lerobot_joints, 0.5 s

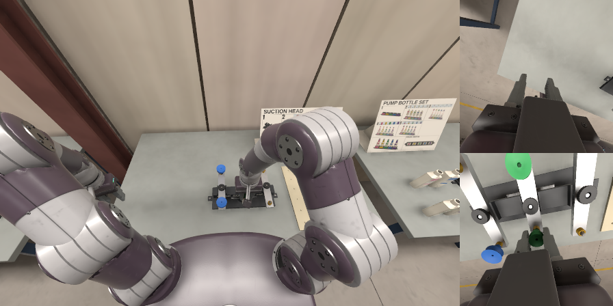R joints -23 2 37 119 0 23 23, 308 -84 138, 0 0 -100, -1 -100 0, 28. L joints 43 14 13 117 0 35 -26, 297 414 189, -1 0 -100, 30 -96 0, 40. Torso joints 763. Base. Camera 17 -2 784, 63 -3 -78, -5 -100 0
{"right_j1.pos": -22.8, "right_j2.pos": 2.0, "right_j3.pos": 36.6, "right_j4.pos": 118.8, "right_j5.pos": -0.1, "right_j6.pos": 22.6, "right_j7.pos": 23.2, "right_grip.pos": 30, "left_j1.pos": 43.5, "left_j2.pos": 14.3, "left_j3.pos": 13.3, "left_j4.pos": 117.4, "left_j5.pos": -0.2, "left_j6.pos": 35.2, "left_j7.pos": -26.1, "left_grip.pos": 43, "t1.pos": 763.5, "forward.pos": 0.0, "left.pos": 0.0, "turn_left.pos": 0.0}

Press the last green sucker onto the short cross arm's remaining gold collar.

{"right_j1.pos": -22.8, "right_j2.pos": 2.3, "right_j3.pos": 36.6, "right_j4.pos": 118.6, "right_j5.pos": -0.1, "right_j6.pos": 22.6, "right_j7.pos": 23.2, "right_grip.pos": 20, "left_j1.pos": 43.5, "left_j2.pos": 14.3, "left_j3.pos": 13.3, "left_j4.pos": 117.5, "left_j5.pos": -0.2, "left_j6.pos": 35.2, "left_j7.pos": -26.1, "left_grip.pos": 43, "t1.pos": 763.2, "forward.pos": -0.2, "left.pos": -0.1, "turn_left.pos": 0.0}
